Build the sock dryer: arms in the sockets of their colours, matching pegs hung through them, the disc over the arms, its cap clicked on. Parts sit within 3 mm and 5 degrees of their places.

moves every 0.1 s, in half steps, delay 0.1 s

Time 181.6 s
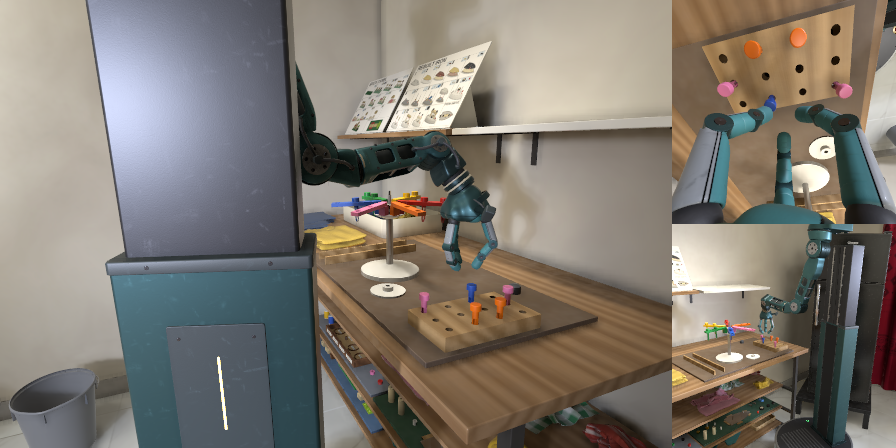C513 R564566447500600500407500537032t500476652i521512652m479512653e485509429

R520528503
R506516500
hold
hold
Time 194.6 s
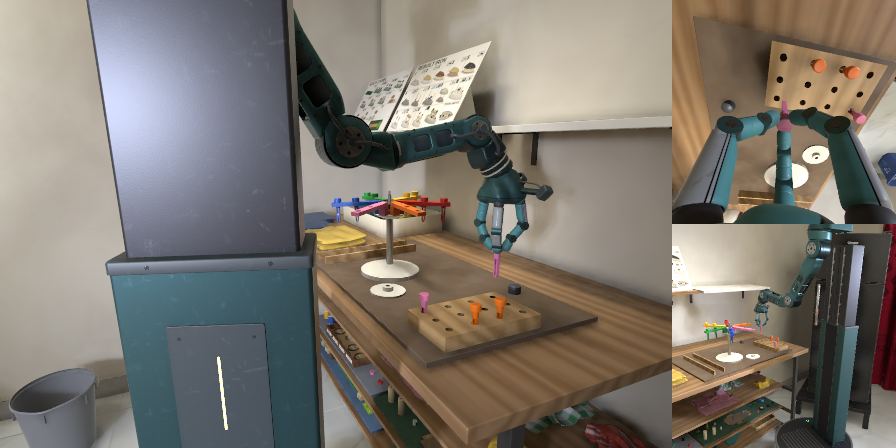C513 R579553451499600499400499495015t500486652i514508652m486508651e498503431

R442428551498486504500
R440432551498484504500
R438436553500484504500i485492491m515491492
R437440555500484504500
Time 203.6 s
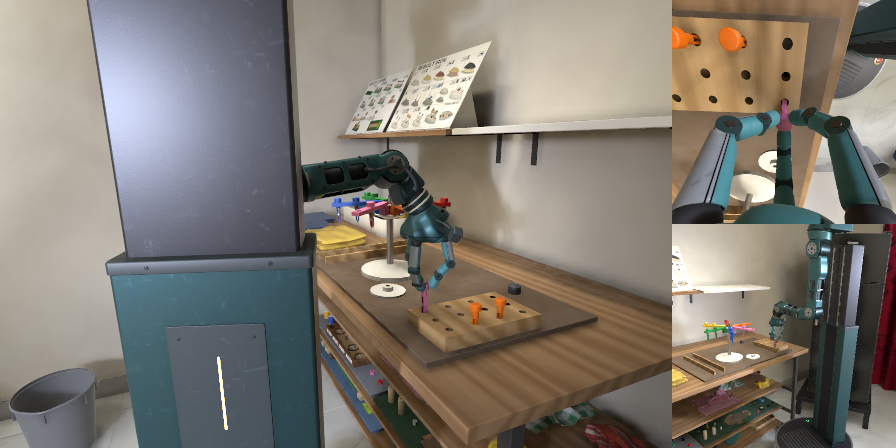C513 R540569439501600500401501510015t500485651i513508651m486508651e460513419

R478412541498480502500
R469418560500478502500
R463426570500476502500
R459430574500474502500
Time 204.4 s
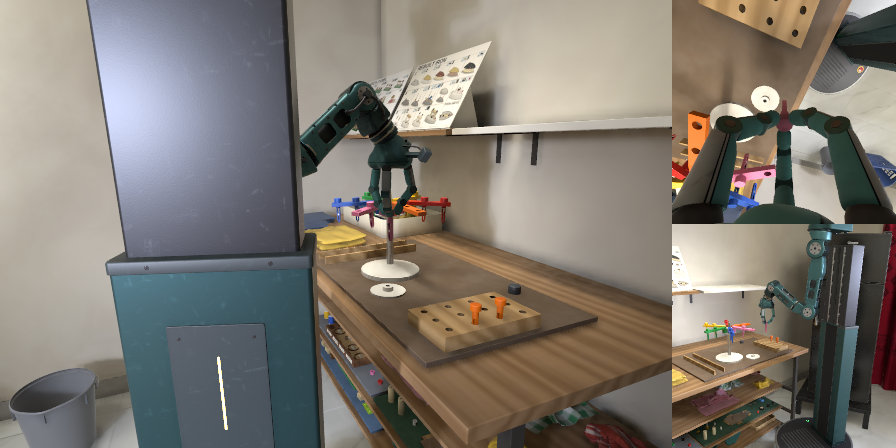C513 R524536467500600500403500475015t500486651i513508651m486508651e466513424

R454440582502474500500
R452446580502472500500
R454458578504470500500
R457472572504472498500
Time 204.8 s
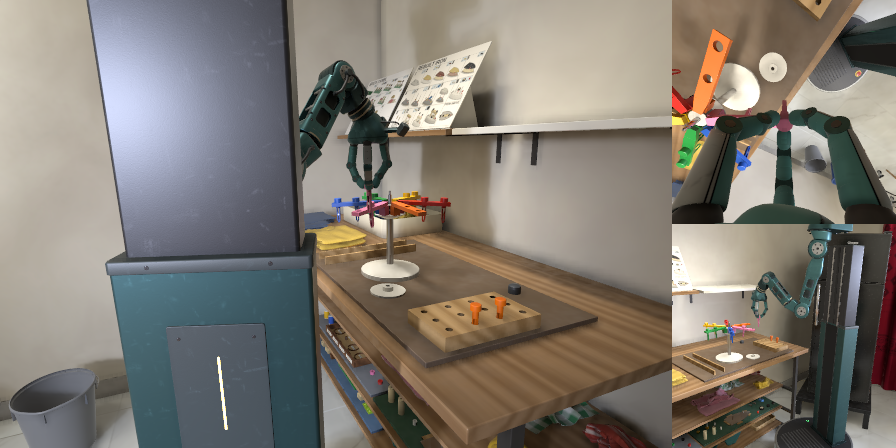C513 R515525483502600501409502458015t500486651i513508651m486508651e470511432

R472498547504478498500
R485518523502486498500
R494516506502494500500
R500506500
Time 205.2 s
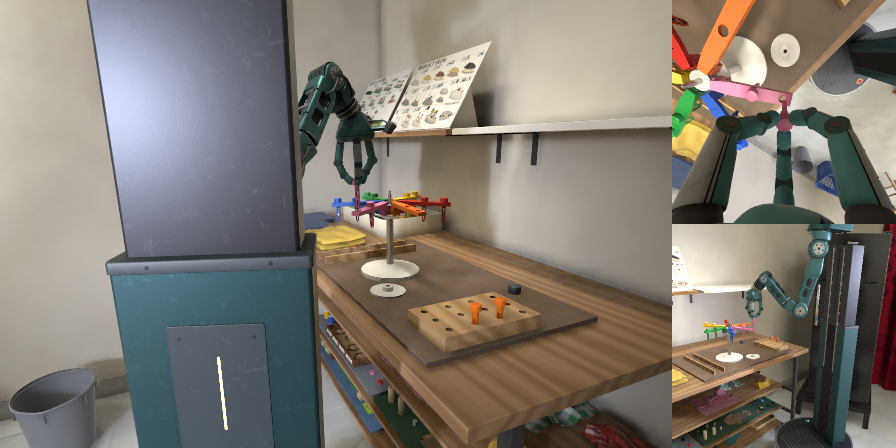C513 R510525492503600503416504446015t500486651i513508651m486508651e469511436

hold
hold
R502504504
R502510506502500500500
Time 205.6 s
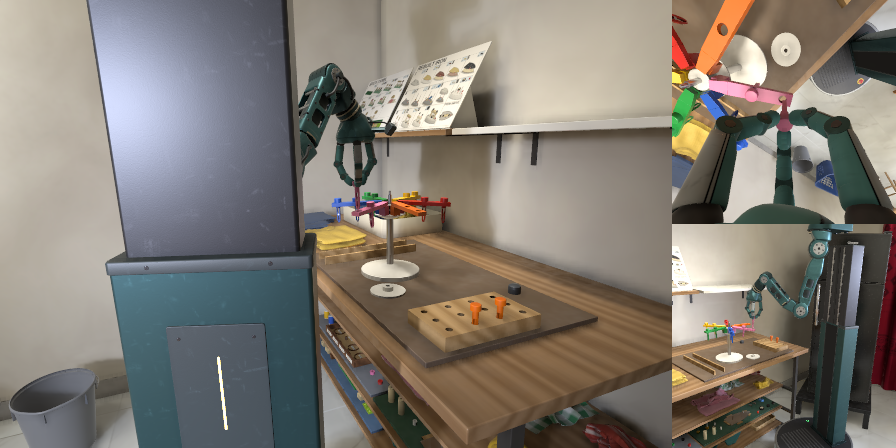C513 R510526492503600504416504445015t500486651i513508651m486508651e469511435

R502516504
R502522500
R502530500
R502538502
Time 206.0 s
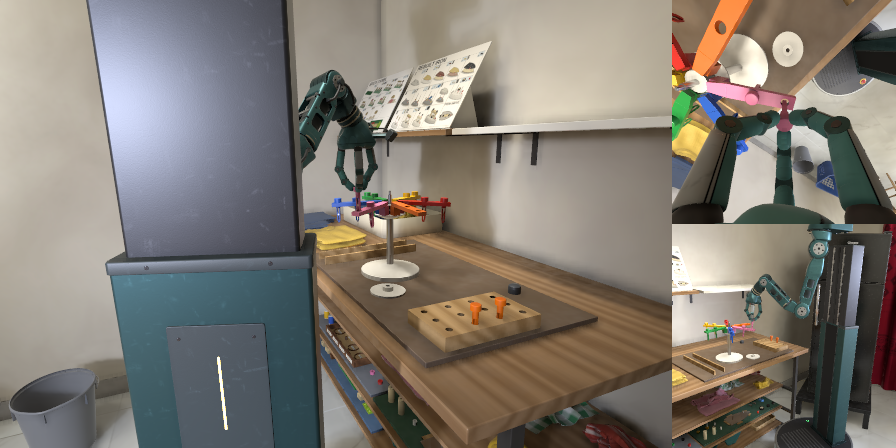C513 R510531492503600504416505445015t500486651i513508651m486508651e468512433

R502544502
R502546502
R500544500504500498500
R498540500506500496500i479488487m520488488
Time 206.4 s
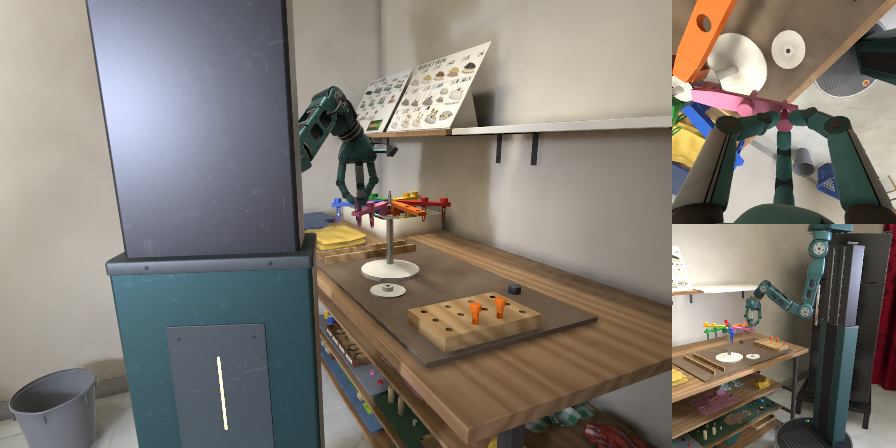C513 R511539493503600505416505445014t500486651i513508651m486508651e466512430

R498538498508500494500m520488487
R498536500508500494500t500516491
R498530500504500496500t500517491i478487486m522487486
Rt500519490i477487486m523487485
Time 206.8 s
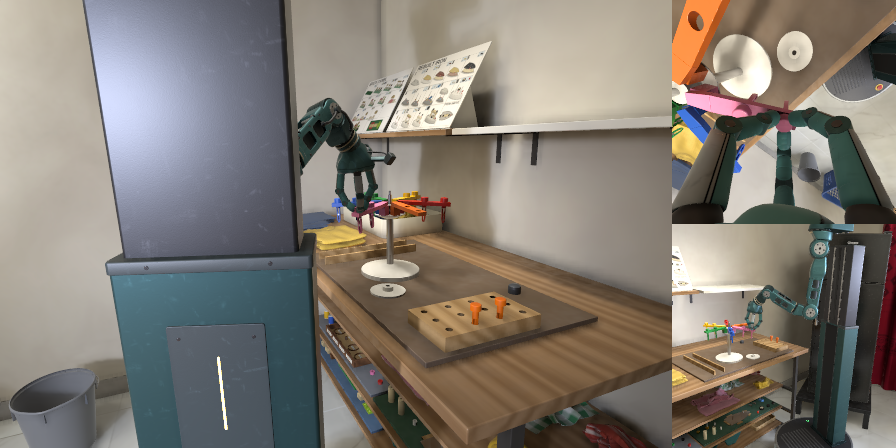C513 R510543492509599512417514446014t500486651i513507650m486508651e462513423

Rt500520488i475486483m525485482
Rt500521488m526485482
hold
Rt500522487i473485482m528484480
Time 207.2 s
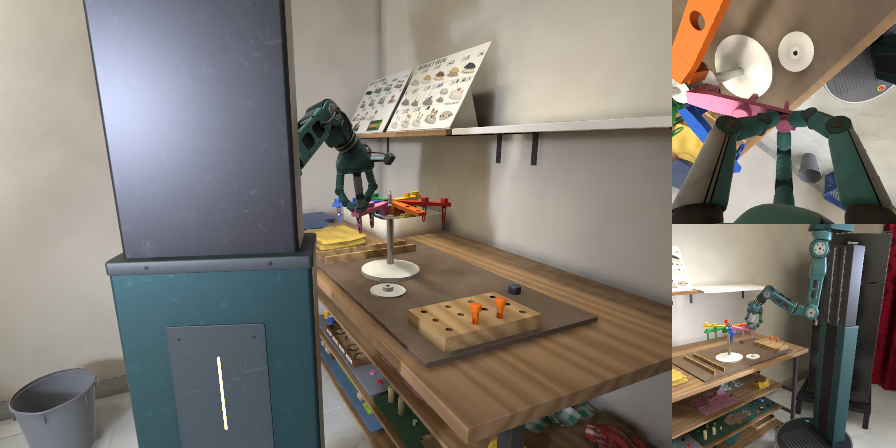C513 R511543493509599512417514446014t500486651i513507649m485508651e462513423

Ri473484481
R500526502496500504500t500517491i479488487m522487486
R502514502490500508500t500506497i492495496m508495496
R502500504485500513500t500499500i500500501m500500501
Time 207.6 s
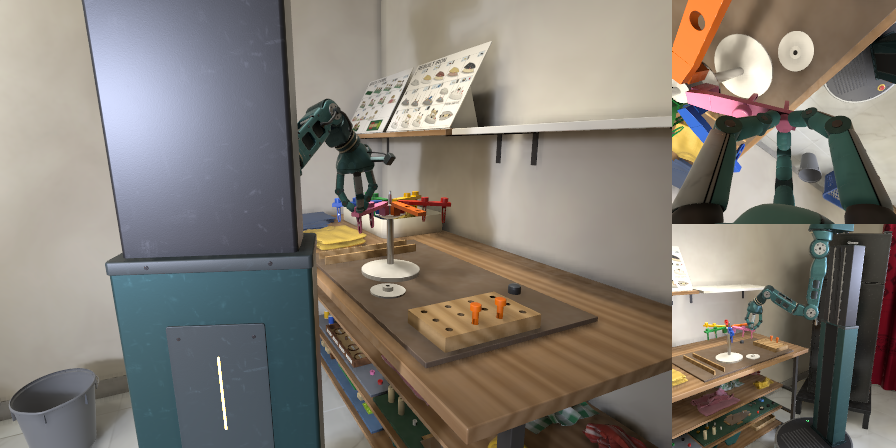C513 R511542493507599510417511446014t500486651i513507650m485509651e463513425

R502498502t500499500i501500500m499501500
Rt500498500i501500499m499501500
R498500498498500500500t500497500i501500499m498501499
Rt500495500i502501499m498501499
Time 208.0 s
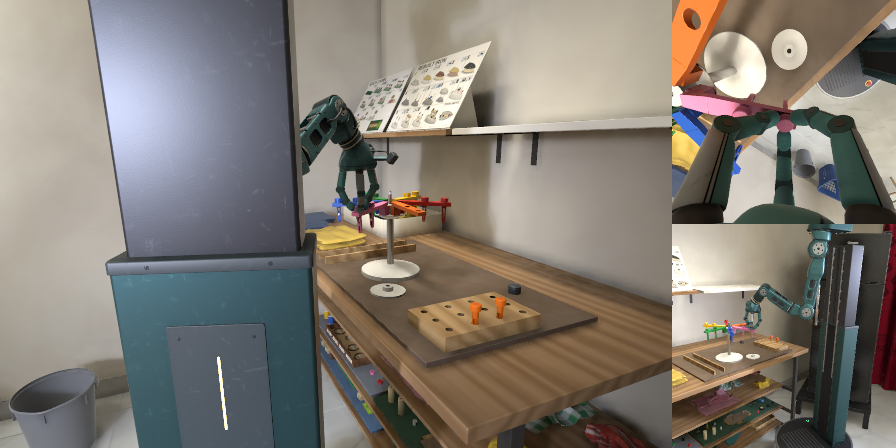C513 R511542493503600505416505446019t500484651i515509650m483510651e465512428

Rm498501500
Rt500497500i501500500m499500500
Rt500498501i499500500
hold
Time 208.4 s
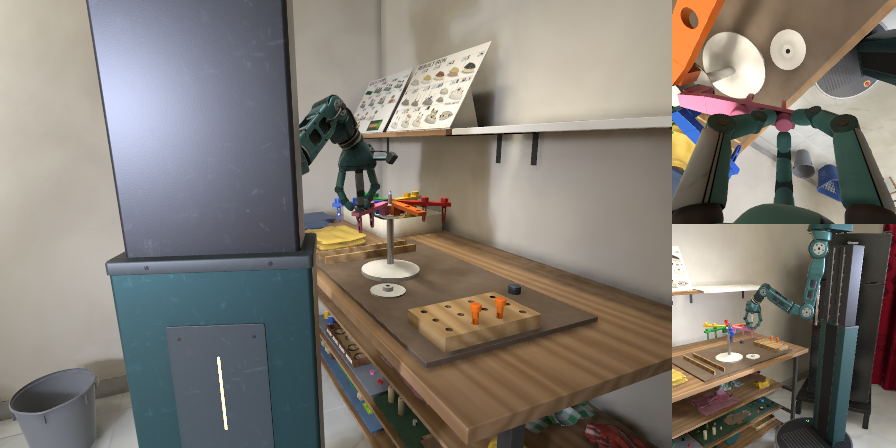C513 R511542493503600504416505446023t500480650i517510650m482511651e465512428

R502488500
R502468500
R519462485498510502500t500498500i502501501m499500500
R548472458496526504500t500498501i503502502m498501501
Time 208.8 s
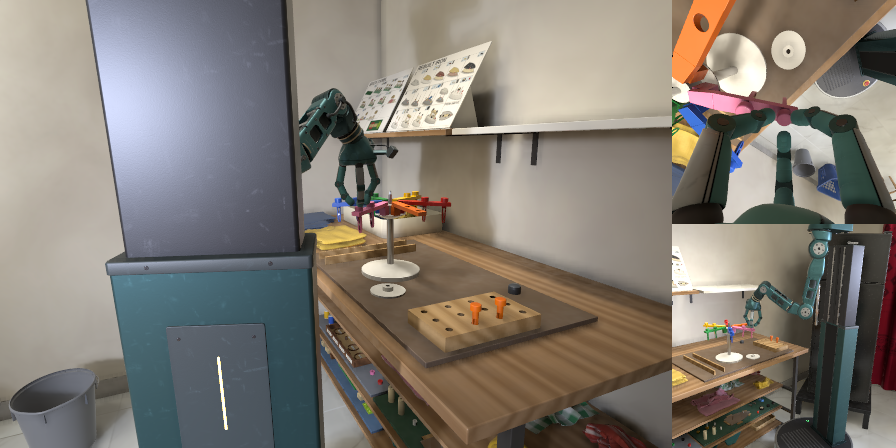C513 R512537491503600504415504448024t500479651i516509650m482511651e467512430

R567492437496534504500t500498501i504502502
R575512428496532504500t500498501i504502502m498501501
R577526426496528502500
R575532428498526500500
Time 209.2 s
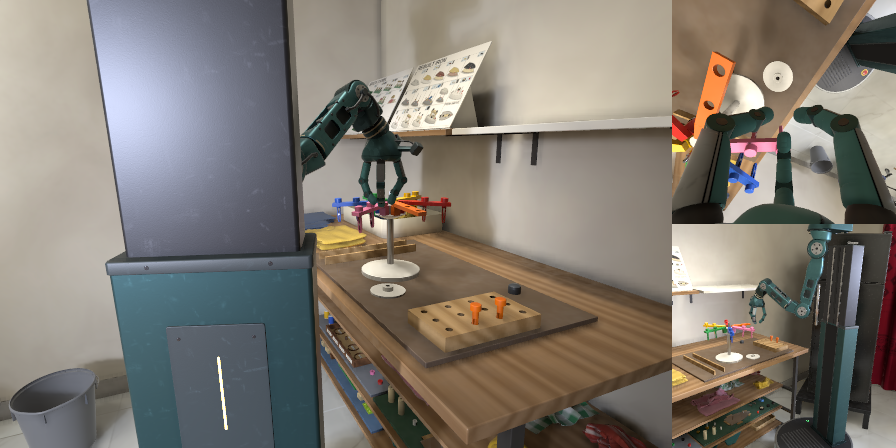C513 R528538476500600501405500470030t500476652i520512652m480512652e470512429

R573534428498524500500
R573536428498524500500
R575538428498524498500
R573540428498522498500
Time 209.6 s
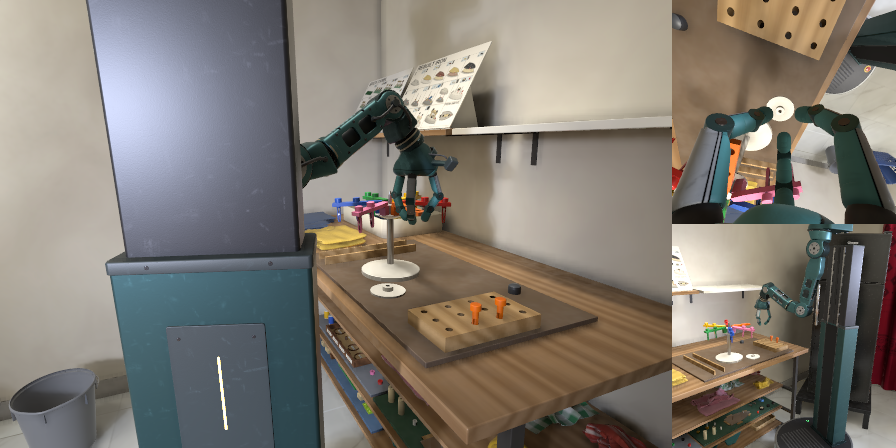C513 R542545463499600501401499486031t500476652i521512652m480512652e473512427

R571540431498522498500
R573540430498524498500
R571542431498524498500
R569546431498524498500
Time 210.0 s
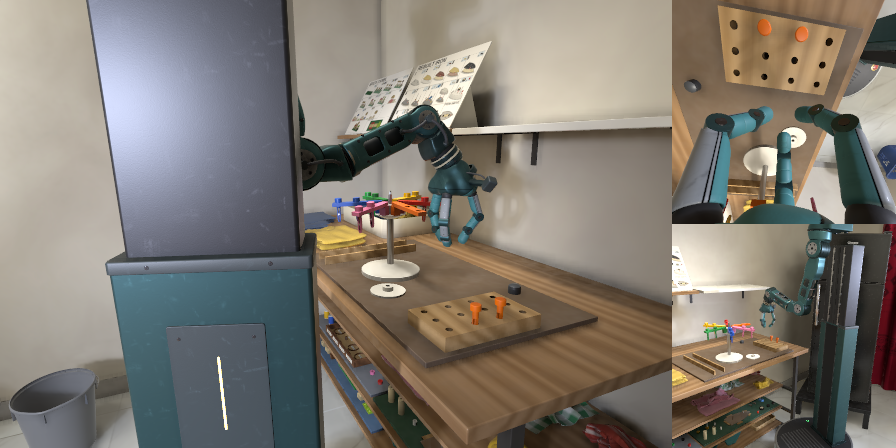C513 R560555445499600500400499506031t500476652i521512652m480512652e482510426

R567550433500524496500
R563554437500524496500
R552554448500522498500
R536548464500518498500
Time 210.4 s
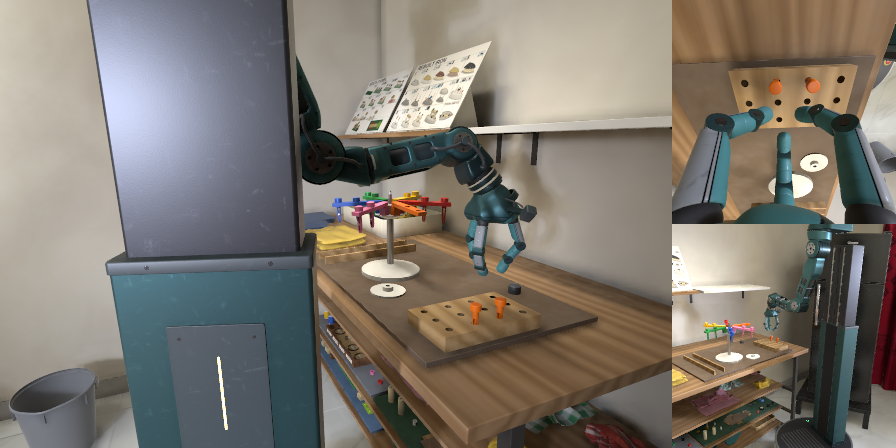C513 R572565432500600500402500522031t500476652i521512652m480512652e489508425

R519534481500512498500
hold
R500502500
hold
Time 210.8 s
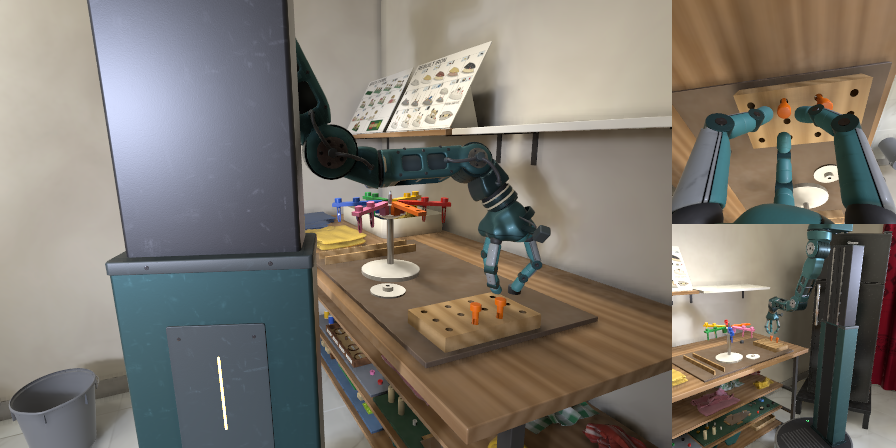C513 R576571429500600500404500529031t500476652i521512652m480512652e494506424

hold
R500516504
R500530506
R500534504
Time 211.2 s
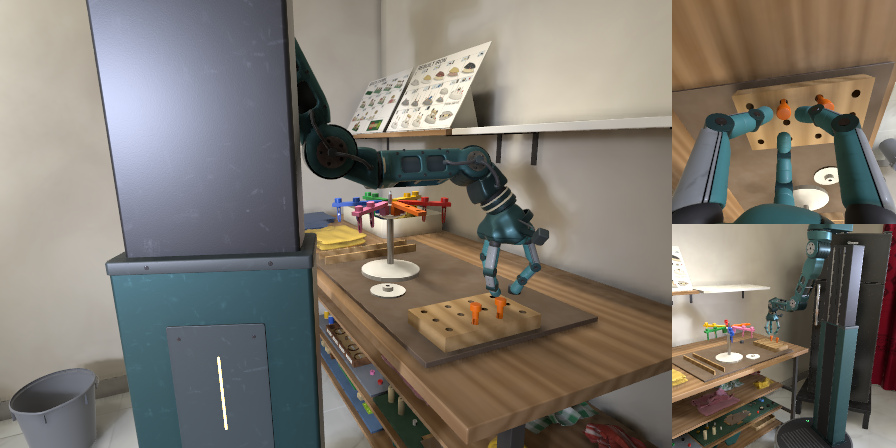C513 R576574429500600500404500529031t500476652i521512652m480512652e495505424

R500528502t500503500i498499500m501499500
R500518500t500505500i496498500m503498500
Rt500505500
R500502500500502500500t500505500i496498500m503498500
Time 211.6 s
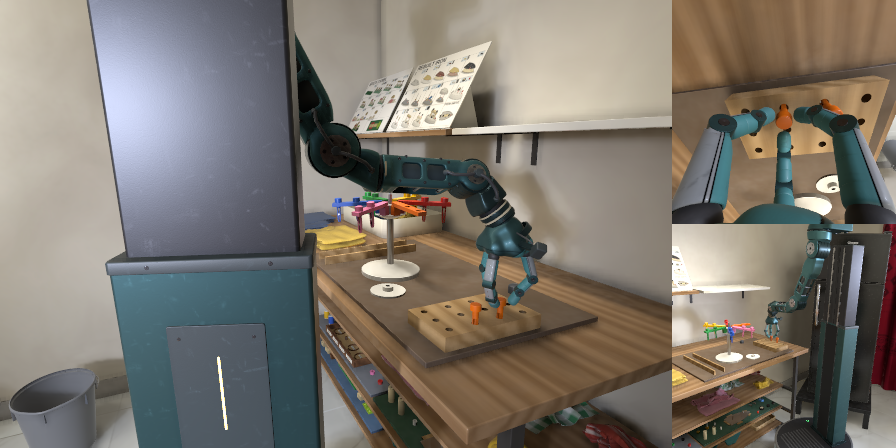C513 R576579429500600500404500529024t500480652i518510652m482511652e496505424

R500500500t500504500i496498500m503498500
Rm503498500
Rm503498500
Rt500509495i488493493m511494494
R498496500t500518490i478487485m521488486
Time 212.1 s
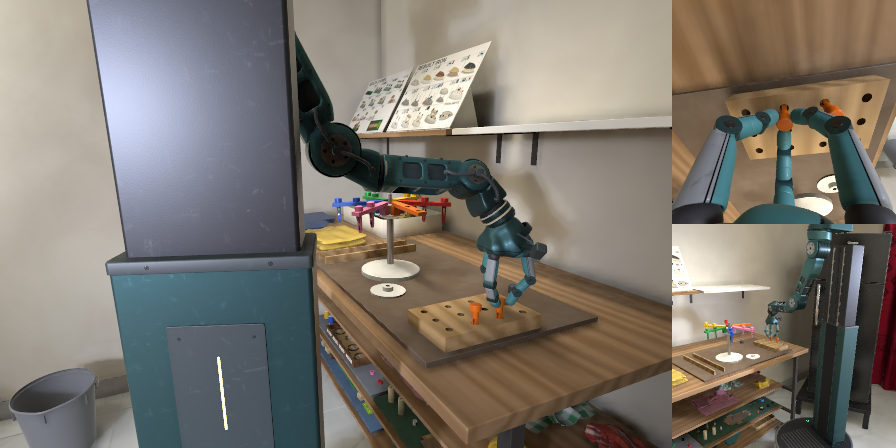C513 R576579429500600500404500530018t500484653i515509653m484509652e496505424

R498478500t500518490i478487485m521488486
R500458502500498500500t500516492i480488487m519489488
R496436506498496500500
R491420514498492500500
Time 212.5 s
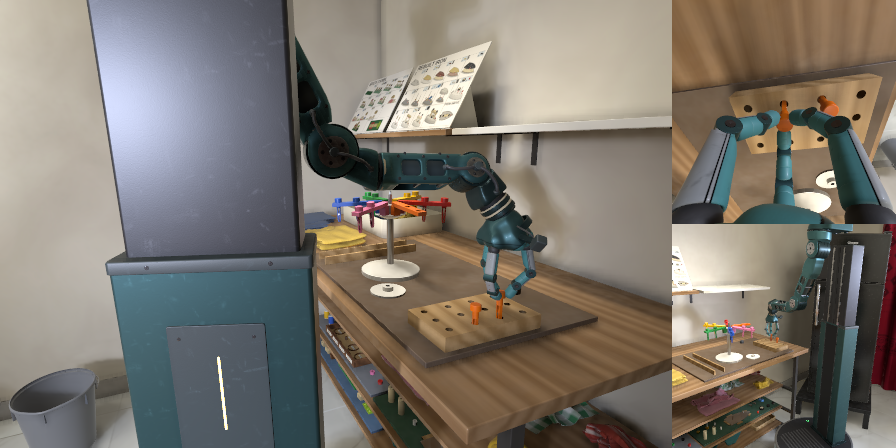C513 R576572430500600500404500529014t500486651i514508651m486508651e494506424

R482418535500488502500
R474422551500484502500
R469426562500482502500t500515492i481489488m518490489
R465430566500482504500
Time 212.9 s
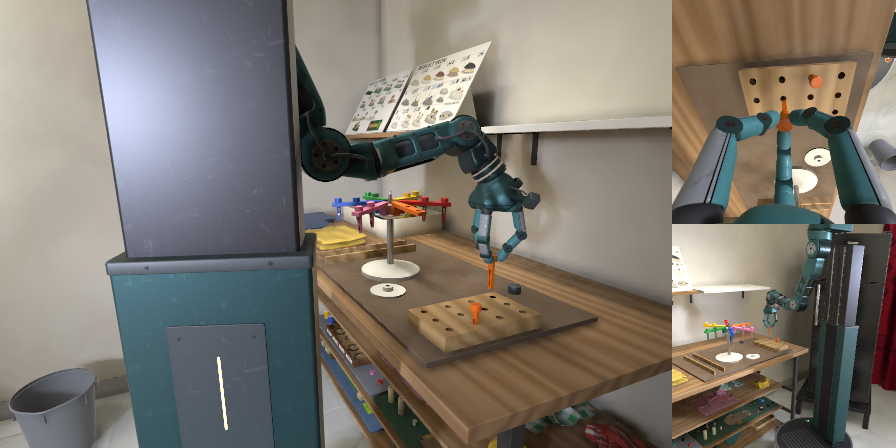C513 R571554438500600499402500519014t500486651i514508651m486508651e490507427

R463434570500482504500
R465436572500482502500
R465438574502482502500
R464442576502482502500
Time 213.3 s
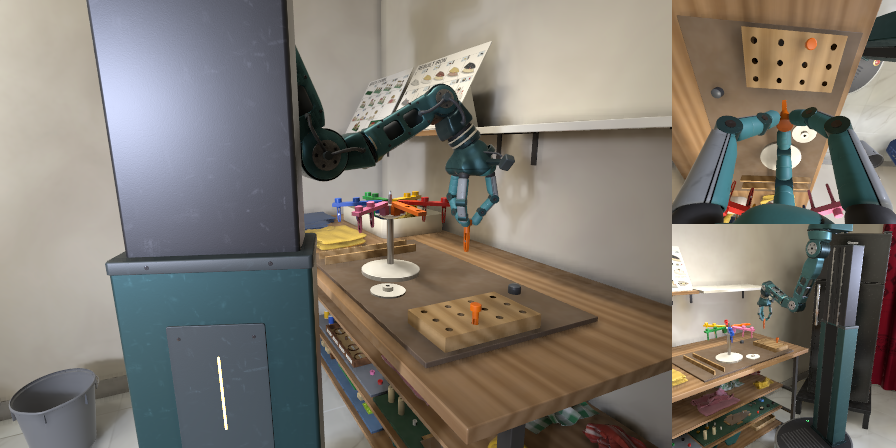C513 R563540453499600499400499505015t500486651i514508651m486508651e490506432

R462444578502480502500
R464446578502482502500
R464450580502482502500
R464456584502482500500
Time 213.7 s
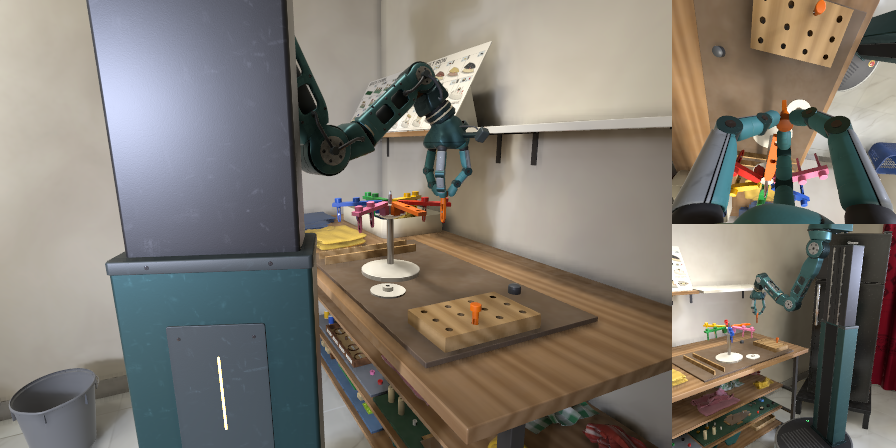C513 R556529468499600500400499493015t500486651i514508651m486508651e491505438

R462464588504482500500
R460474588504482500500
R464492582504482502500
R469508570504482502500
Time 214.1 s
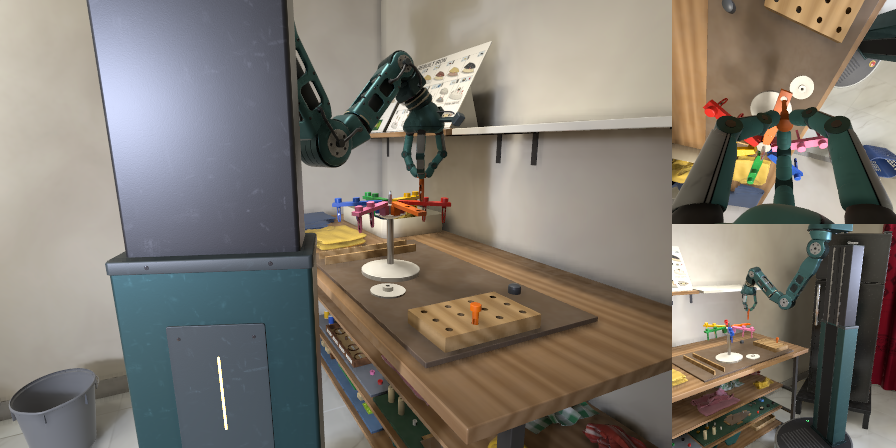C513 R547521490499600502403499477015t500486651i514508651m486508651e491501449

R480520545504488500500
R491524520504494500500
R498516504
hold
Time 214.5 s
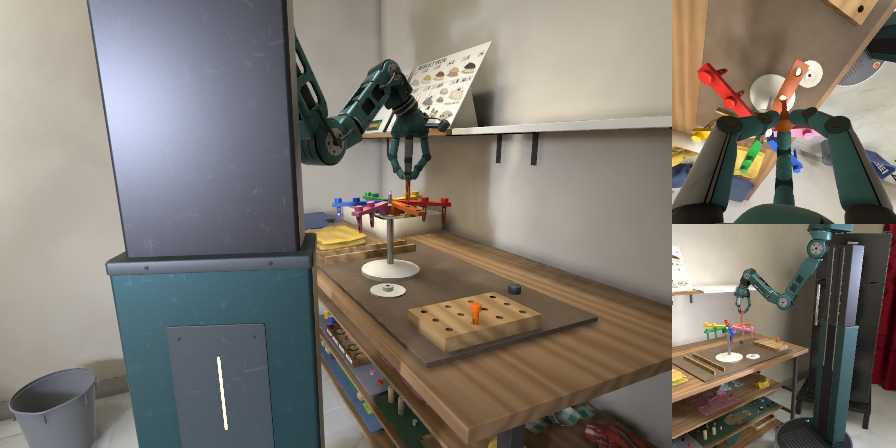C513 R543524498498600504405499469015t500486651i514508651m486508651e489502450

hold
hold
R502506500502498502500
R504512500502498504500
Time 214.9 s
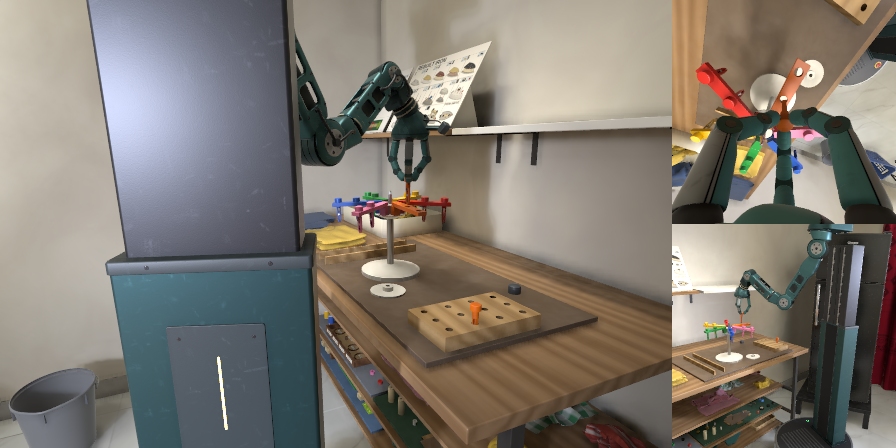C513 R543525498498600505405499469015t500486651i514508651m486508651e489502449

R504520500
R500528502
R498540502
R498546502
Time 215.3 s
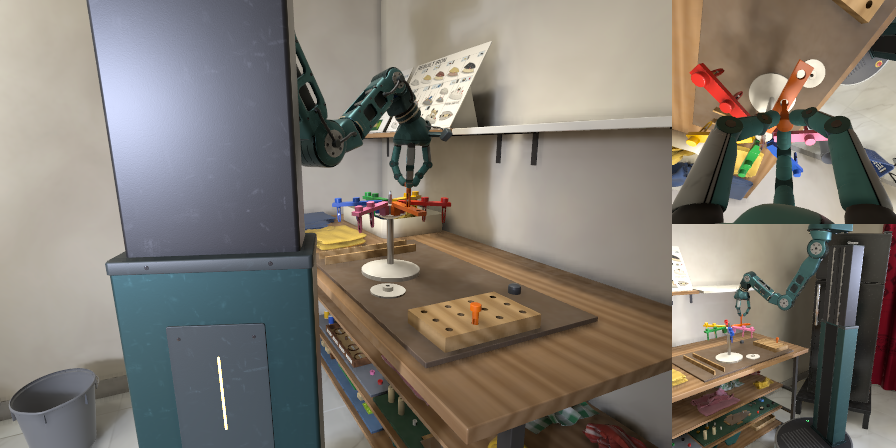C513 R544530498496600505405498468015t500486651i514508651m486508651e488503448

R498548500502500500500
R496556500
R498554500504500502500i480488488m519489489
R500548500506502504500
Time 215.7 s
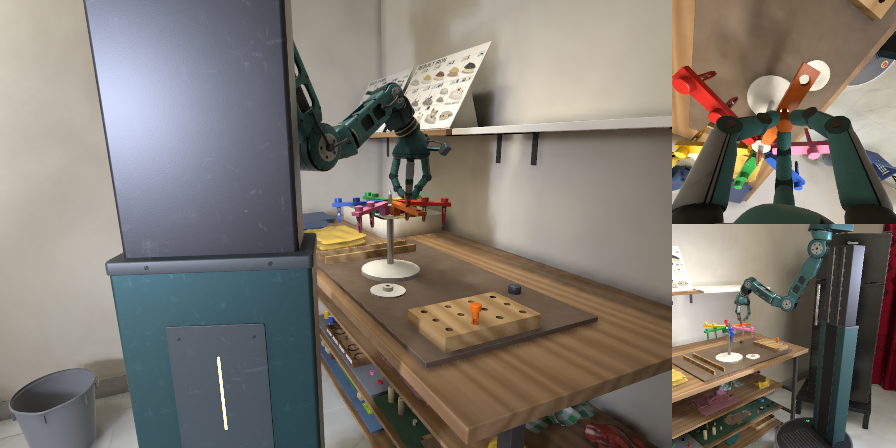C513 R543539499497600507405499468014t500486651i514508651m486508651e485505445

R500532498
R498520500500500502500t500516491i480488487m520489488
hold
hold
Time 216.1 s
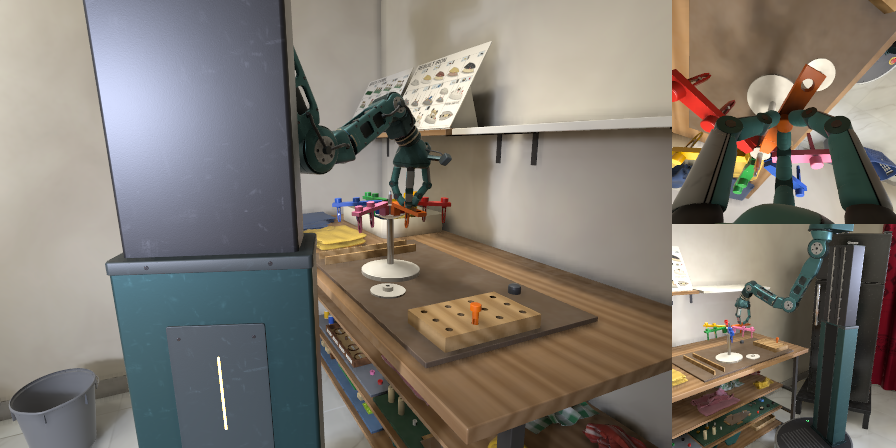C513 R543541499496599510405499469014t500486651i513508650m486508651e485505444

R498510502494500500500t500509496i489494495m511494495
R498502502490500498500t500500501i499500500m501500500
R498502502t500499500i501500500m499500500
R498502500t500499500i501500500m499501500
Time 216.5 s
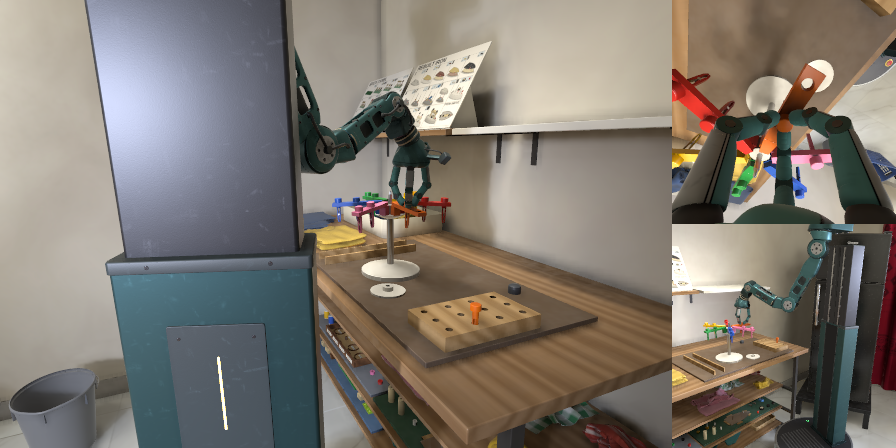C513 R543541499497600506405499469017t500485652i515508651m485509651e485505445

Rt500498499i501500500m498501500
Rt500497500i502501500m498501500
Rt500493500i505503501m495503501
Ri507504501m493504501
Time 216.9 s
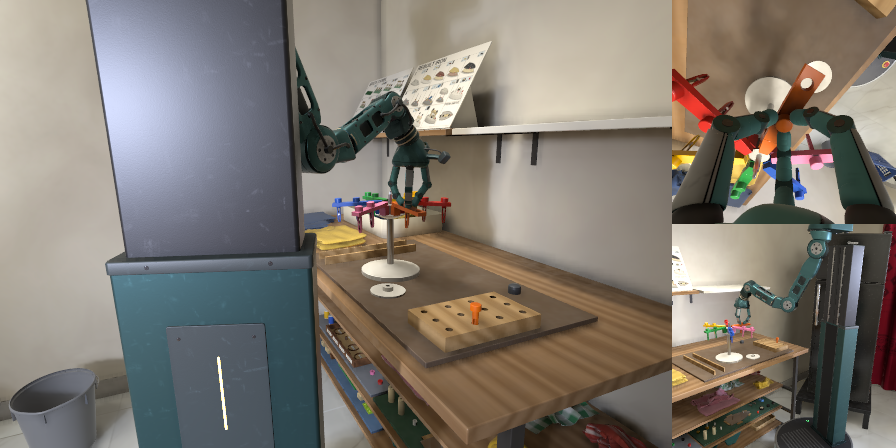C513 R543541499497600506405499469020t500482652i515509650m483510651e485505445

R500498500i508505502m492504501
R500478498i508505503m493504502
R504458492498504500500
R510460459496514498500i500500501m502499501
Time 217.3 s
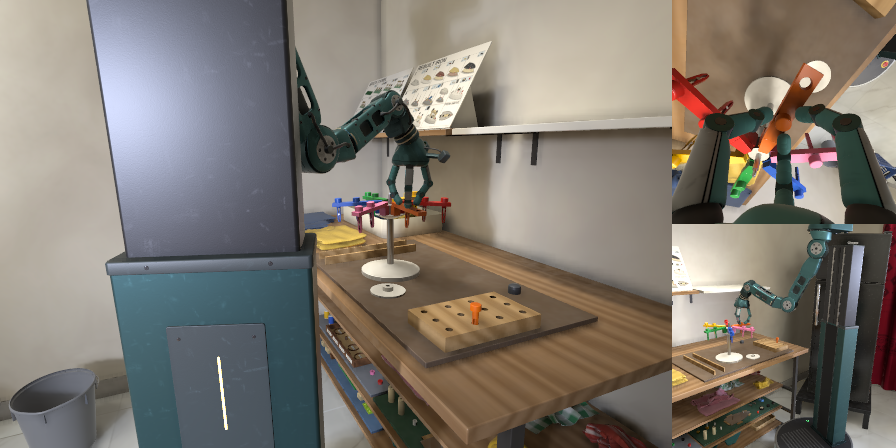C513 R543540499496600506405498469035t500476652i523513652m476514652e485505445

R516476421494524498500t500499501i497498500
R517500401494526498500i497498499
R521518395494524498500
R521530397496522500500
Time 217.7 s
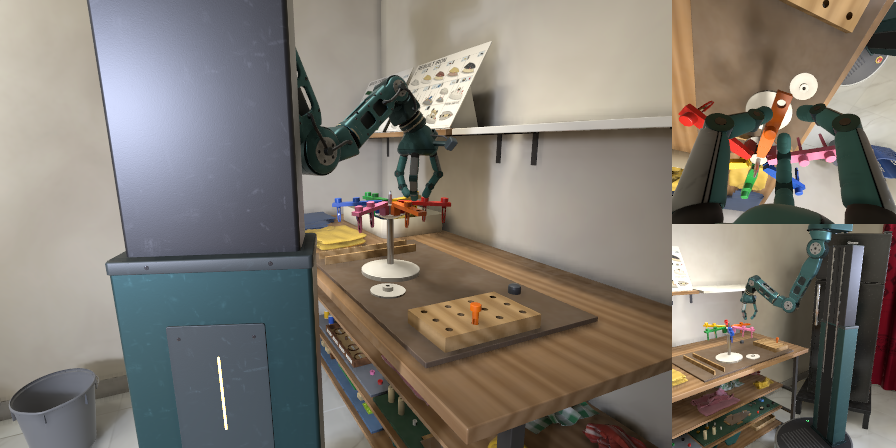C513 R546534484498600503401499483034t500475653i522513653m478513653e485506441

R523538399496522500500
R523544401496524500500
R524546405498524498500
R526548405498522498500
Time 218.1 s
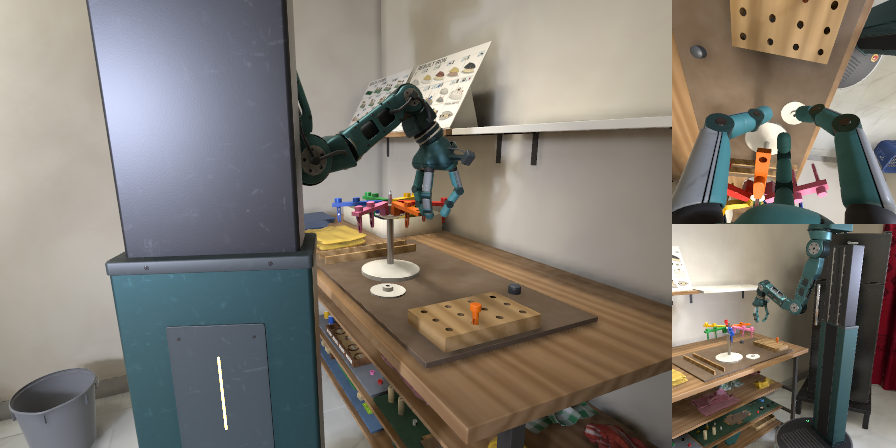C513 R552544459498600501400498503033t500475653i521512652m478513653e480510429

R526550407498522498500
R526556409498522498500
R526560413498522498500
R524564419498524498500
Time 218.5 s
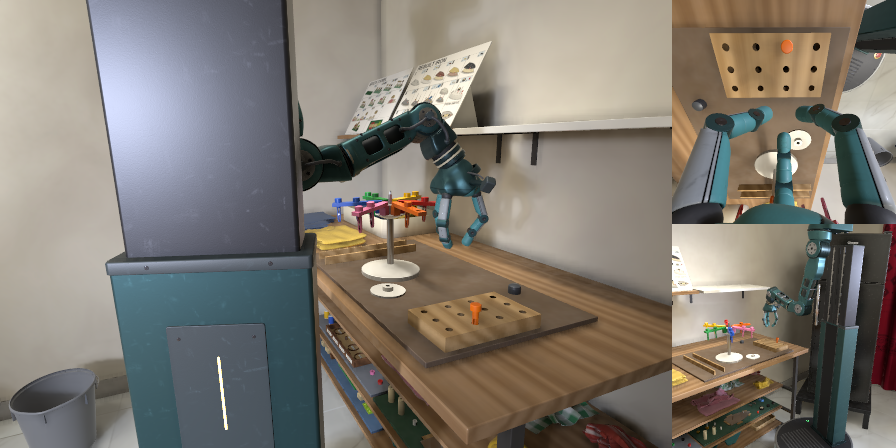C513 R558555438499600500402499520033t500475653i521512652m478513653e479511424

R521566427498522498500
R516560447500518498500
R508548468500514498500
R503526486500508498500
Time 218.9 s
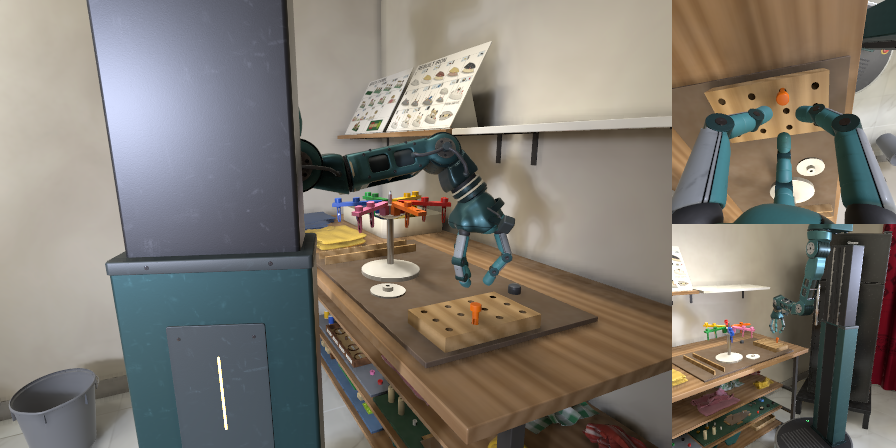C513 R562569424500600500406499535033t500475653i521512652m478513653e480511421

R502508496
hold
hold
R500514502
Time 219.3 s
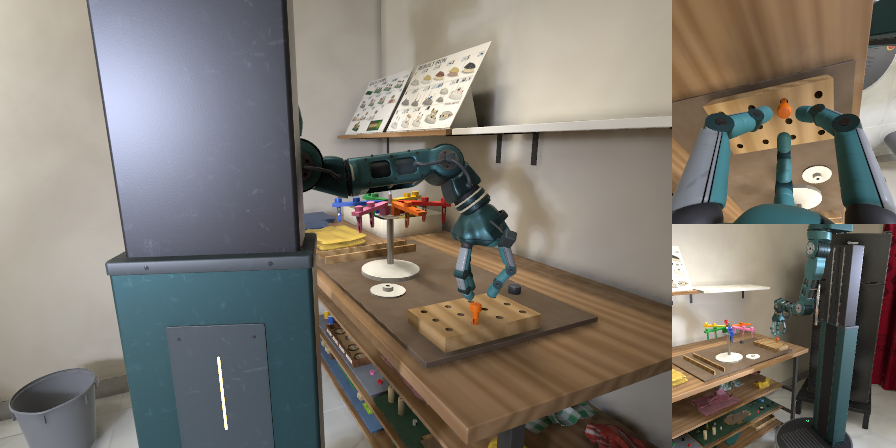C513 R562571423500600500407500537033t500475653i521512652m478513653e480511421

R500528504
R500532504
R500528502500500500500t500504500i498499500m503498500
R500518502t500506500i496498500m505497500
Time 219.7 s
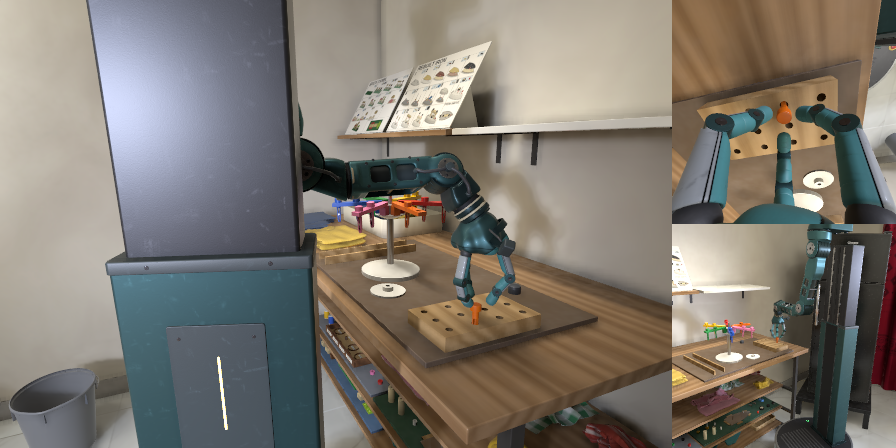C513 R562577424500600500407500537033t500475653i521512652m478512653e481510422

R500506500t500506500m505497500
Rt500506500i496498500m506497500
Ri496497500
Rt500501499i498499500m502499499
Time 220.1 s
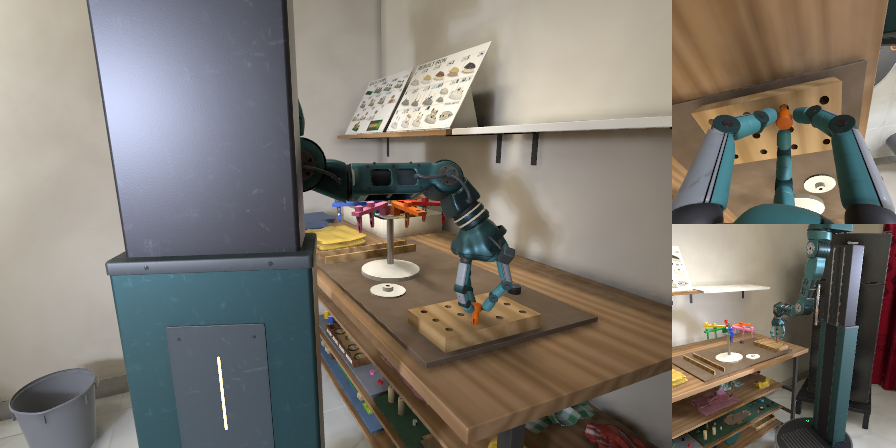C513 R562578424500600500407500537020t500483653i517510653m484509653e481510422

Rt500505498i495497498m506496497
Rt500508496i491495495m510494494
R500498500t500510495i488493493m513493493
R500480500i488493493m513493493
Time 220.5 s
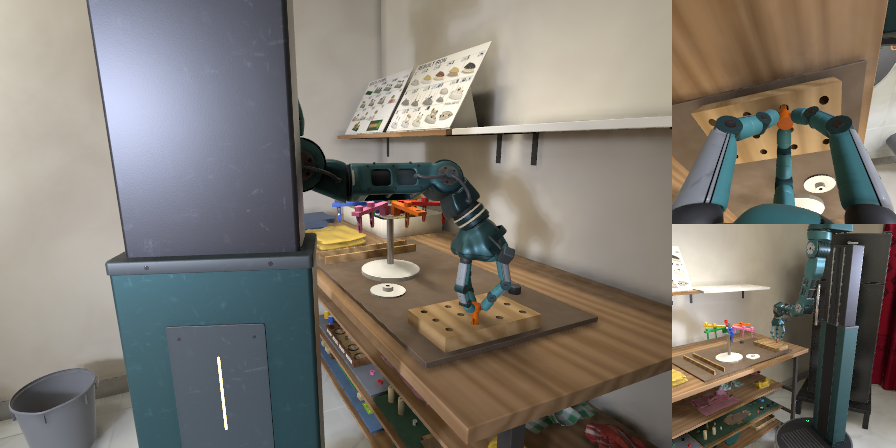C513 R562578424500600500407500537016t500485652i516509652m486508652e481510422

R498458502t500509496i487493493
R498436506500496500500t500511495i486492492m515491491
R497424516500492500500t500512495i484491492m516491491
R492422536498486502500
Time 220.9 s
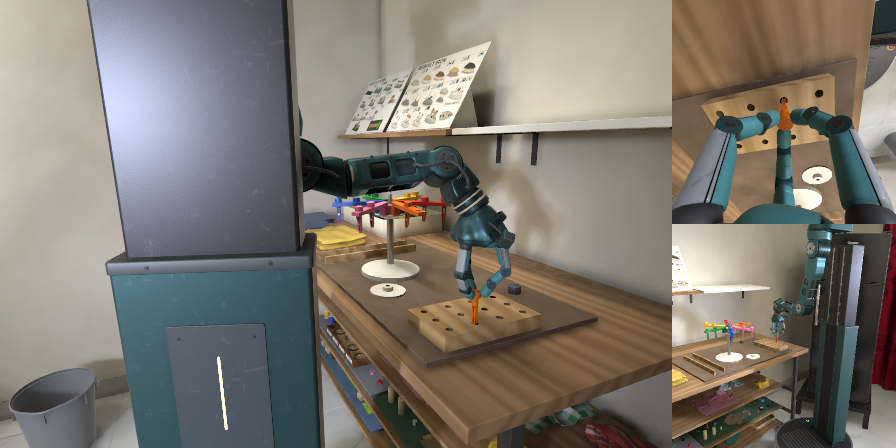C513 R562568425501600500407501535015t500486652i515509652m487508652e479511422

R489424555498482502500i485491492
R487428569500480500500t500510495i486492493m514492492
R485434573502480502500t500509495i488493493m513493493
R484436577502482502500t500508496i489494494m511494494
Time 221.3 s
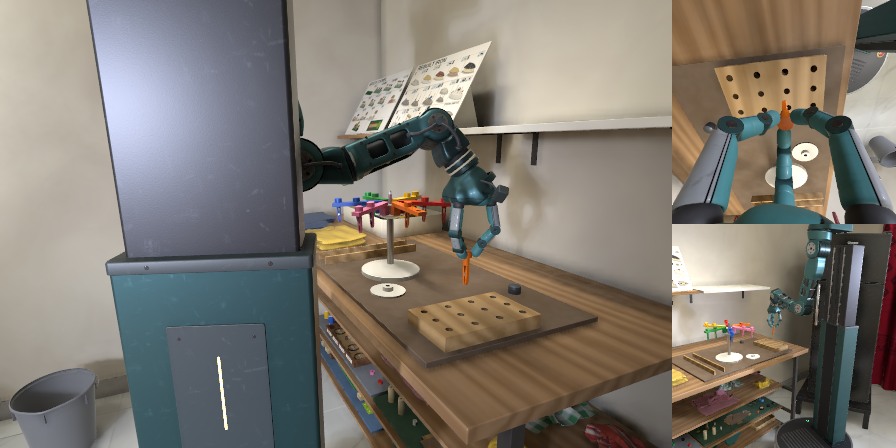C513 R559551437501600499403501522015t500486652i515509652m487508652e480510425

R484440577500482500500t500507497i490495495m511495495
R482442579500480500500i490494495
R482442579502480502500t500508496i489494494m511494494
R482444581502482502500
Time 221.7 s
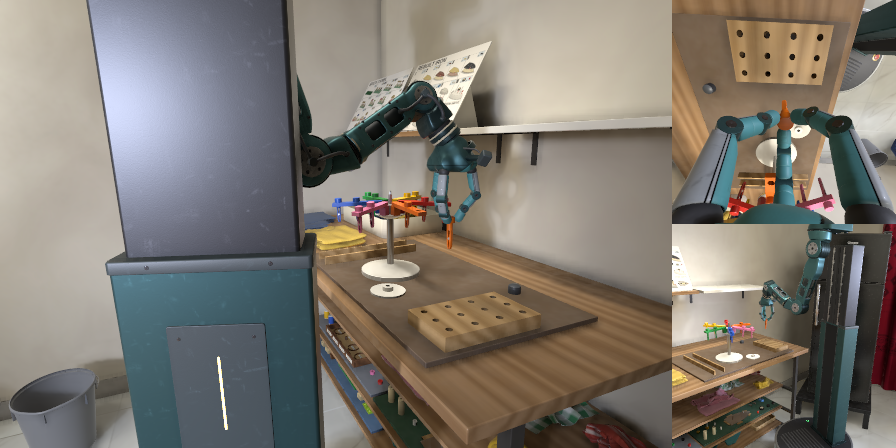C513 R555538455501600499400501508016t500485652i515509652m486508652e484508431

R482446581502482502500i490495495m511495494
R480448583504480502500
R480454583504478502500i489494494m511494494
R480466579504476500500
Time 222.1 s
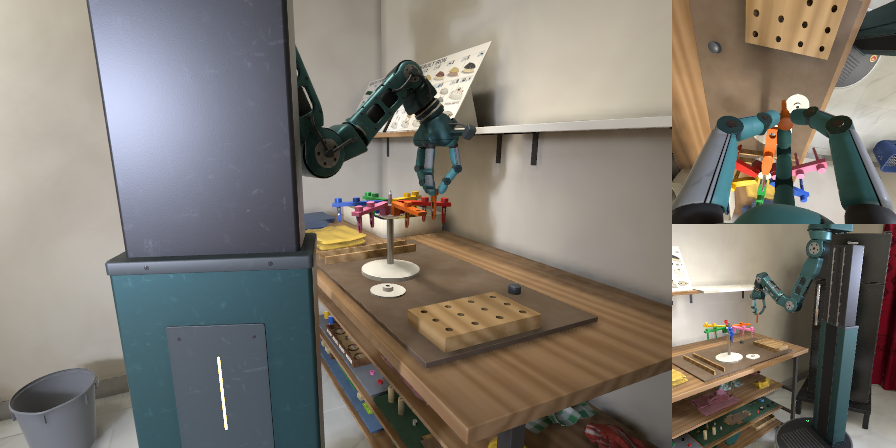C513 R551526473500600501400500493015t500486652i515509652m486508652e489505440

R483484569506478502500i488494494m512494494
R488506545504484502500
R495518520502490502500
R498516504
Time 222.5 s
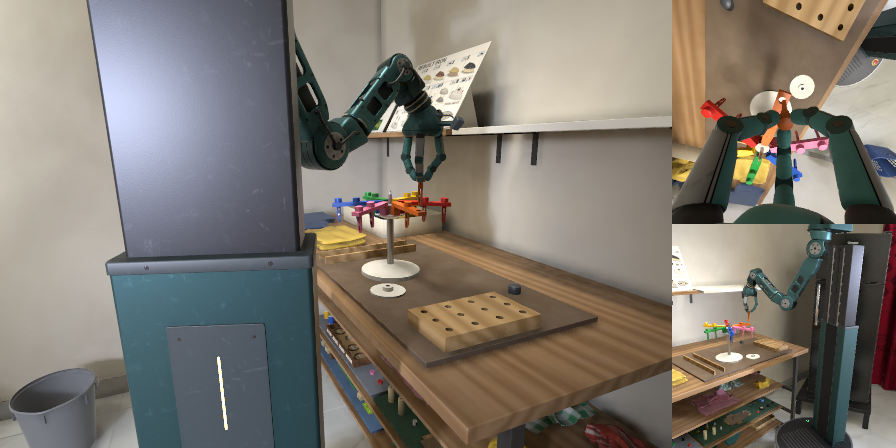C513 R548524485499600503402499479015t500486652i515509652m487508652e489504444

R500506498502498500500t500509496i488494494m513494494
Ri488494494m513494494
Ri488494494m513494494
R500500502i489494495m512495494
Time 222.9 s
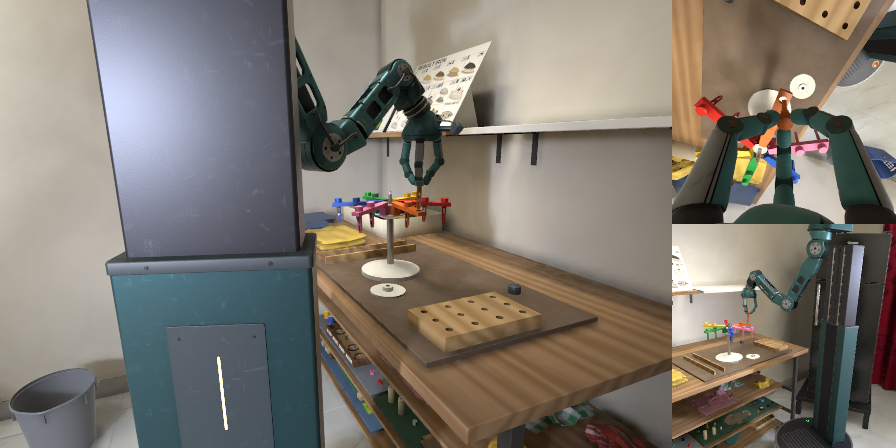C513 R548526486498600504403499477015t500486652i515509652m487508652e489504443

R502504504t500508496i489495495m512495494
R504512506498500502500i490495495m511495494
R502522506i490495495m511496494
R500534504t500507497m511496495
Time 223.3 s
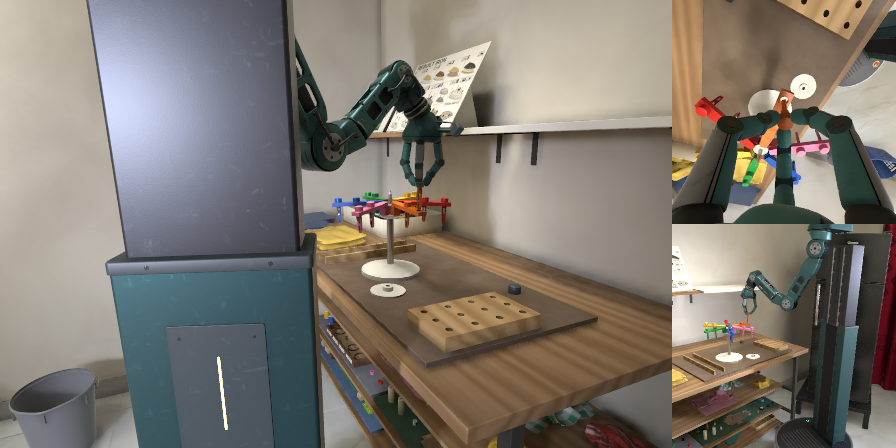C513 R548527486498600504403499477015t500486652i515509652m487508652e489504444

R498544502i490495495m511496495
R498550500i489495495m511495495
R498550500504500502500t500508496i489495495m511496494
R498550500506500504500i490495495m511496494
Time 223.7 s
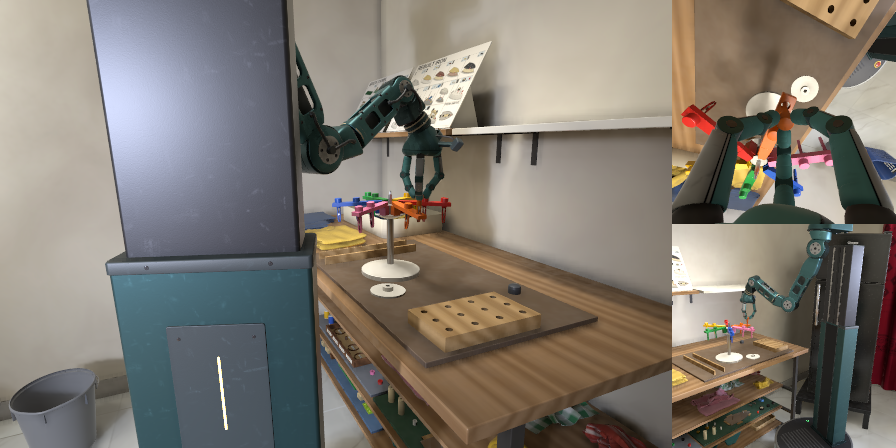C513 R548536487497600504403498477015t500486652i515509652m486508652e486506441

R500548500508500504500i490495495m512495494
R500544500510500506500t500509496i488494495m513495494
R500530500t500511495i485492493m516493492
R498516500t500512494i483492492m517492491
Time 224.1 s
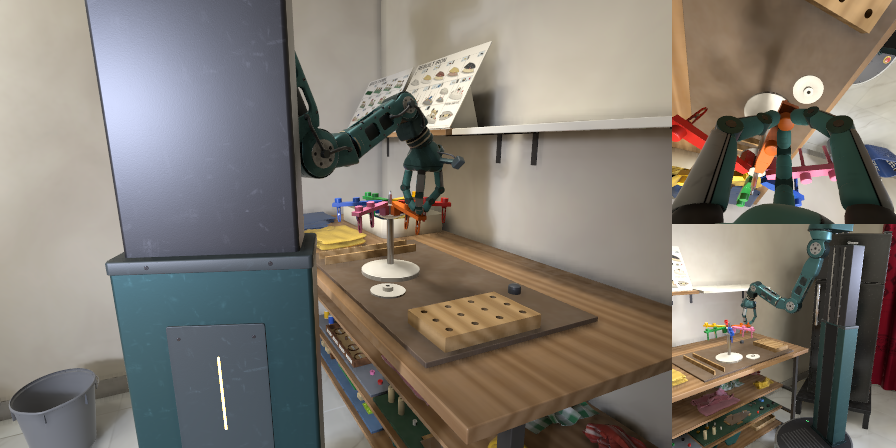C513 R548544487494599511403497477015t500486652i516509651m487508651e485507438

Ri483490491
R498516502i484491492m517490491
R498518502500500502500t500513493i484491491m517490490
Ri483490491
